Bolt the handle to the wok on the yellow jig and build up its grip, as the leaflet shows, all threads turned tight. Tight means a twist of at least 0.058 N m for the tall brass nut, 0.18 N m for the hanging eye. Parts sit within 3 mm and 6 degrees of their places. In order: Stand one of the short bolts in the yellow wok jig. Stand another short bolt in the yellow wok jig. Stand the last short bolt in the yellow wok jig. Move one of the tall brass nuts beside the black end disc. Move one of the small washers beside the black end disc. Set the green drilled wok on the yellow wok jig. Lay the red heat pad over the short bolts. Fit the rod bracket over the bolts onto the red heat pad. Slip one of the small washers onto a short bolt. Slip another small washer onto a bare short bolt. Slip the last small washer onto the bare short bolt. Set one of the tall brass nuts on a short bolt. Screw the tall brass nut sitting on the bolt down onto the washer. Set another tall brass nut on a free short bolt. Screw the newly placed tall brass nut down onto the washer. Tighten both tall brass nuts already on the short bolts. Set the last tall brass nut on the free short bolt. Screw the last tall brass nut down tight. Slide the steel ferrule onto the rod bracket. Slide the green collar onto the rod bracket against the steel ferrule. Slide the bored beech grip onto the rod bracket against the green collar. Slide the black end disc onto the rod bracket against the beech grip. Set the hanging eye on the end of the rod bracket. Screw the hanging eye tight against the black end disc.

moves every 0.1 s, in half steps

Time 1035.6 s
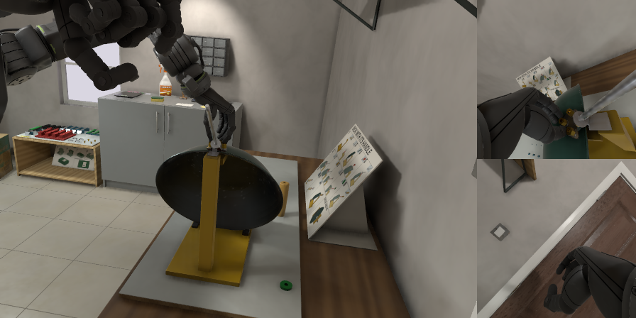C519 R483510320563577491576436489011t514523591i514556592m505536562r492534555l483533550e384526285 L491559444500600500409500459013t511474605i518447606m504448606r490448602l477446592e429496497

hold
Lt502500500
Lt502500500
Lt502500500
L497500499500518500500t503501500
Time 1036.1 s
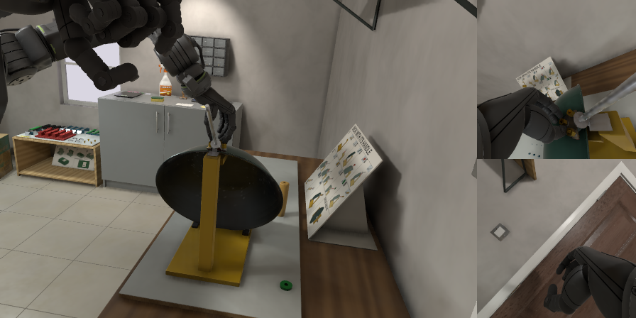C519 R483510320563577491576436489011t514523591i514556592m505536562r492534555l483533550e384526285 L491558444500600500409500459012t512473605i517447606m504448606r490448602l477446592e429496497

L499500498500550500500
L499500498500562500500t503501500
L497498499499546498500t502502500
L497498502499522498500
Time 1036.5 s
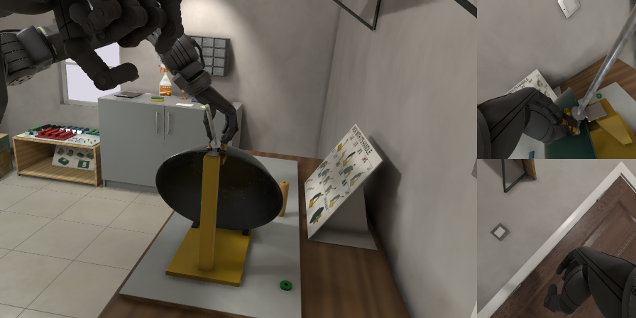C519 R483510320563577491576436489011t514523591i514556592m505536562r492534555l483533550e384526285 L491558443500600500401500487012t514473604i518447606m504448606r490448602l477446592e427498502

hold
Lt499501500
Lt498500500
L498500501500506500500t499498500i500504499m500503499r500504500l500502500e499496498
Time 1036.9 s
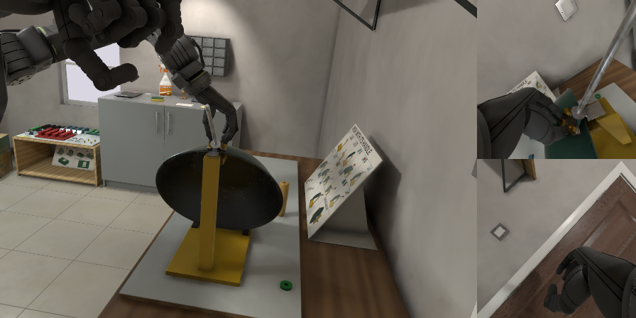C519 R483510320563577491576436489011t514523591i514556592m505536562r492534555l483533550e384526285 L491558443500600500401500488013t513474604i518447606m504448606r490448602l477446592e426499503

L498500501500534500500t499496501i500506500m500506500r500506500l500505500e489504517
L498500501500560500500t500496500i500506500
L498500501500556500500t500495500i500505500m500505500r500506500l500505500
L498500504499538498500t500498499i500502499r500506500l500505500
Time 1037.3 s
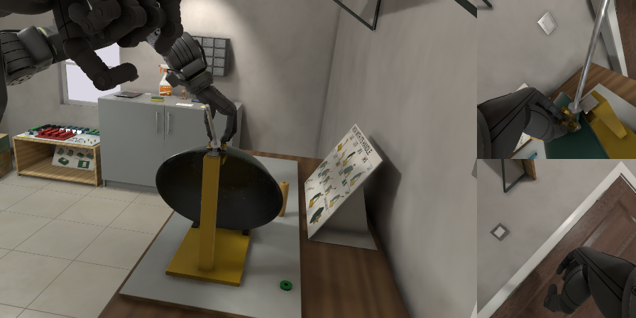C519 R483510320563577491576436489011t514523591i514556592m505536562r492534555l483533550e384526285 L491559443500600500401499516005t513471605i518452606m504455605r489455603l477452592e424500507

L498500501499534498500t500494498i500505498m500501499l500506500
L498500501500544500500t501492497i500506498
L499498498500554500500m500500499r500502499l500503500
L499498498500556500500t501495499i500504499
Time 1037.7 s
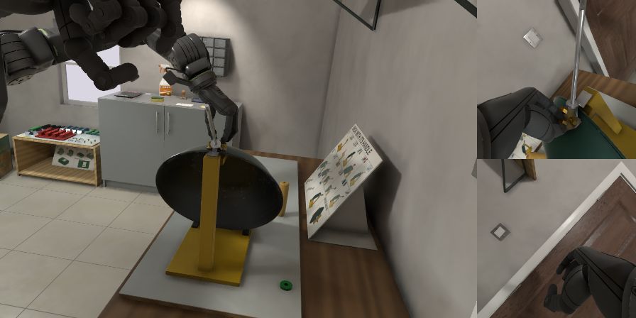C519 R483510320563577491576436489011t514523591i514556592m505536562r492534555l483533550e384526285 L491559443500600500408499540003t513470604i518452606m504455604r489459602l477457592e422503510

L499498498499542498500e497510507
hold
hold
hold
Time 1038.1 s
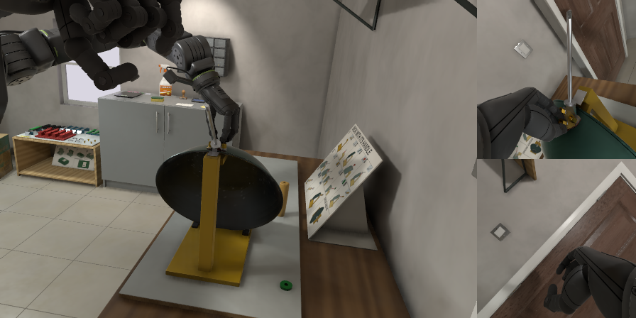C519 R483510320563577491576436489011t514523591i514556592m505536562r492534555l483533550e384526285 L492559443500600500415500553004t513471605i518453606m504456604r489460602l477458592e422504511

hold
hold
Lt500497499i500502499
L497498502t500501500i499500500
L497494502i500499500m500499500r500499500l500499500
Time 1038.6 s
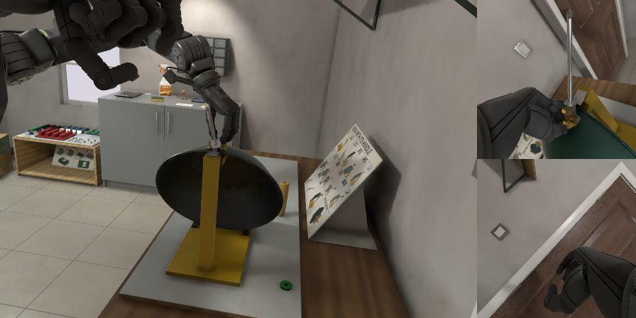C519 R483510320563577491576436489011t514523591i514556592m505536562r492534555l483533550e384526285 L492559443500600500415500553005t513471605i518453606m504456604r489460602l477458592e422504511

L497490502t500502500i500498500m500498500r500498500l500498500
L498488504500496500500t500502500i500498500m500497500r500497500l500497500
L498488504500488500500t500503500i500497500m500496500r500496500l500496500
L498492501500462500500i500496500
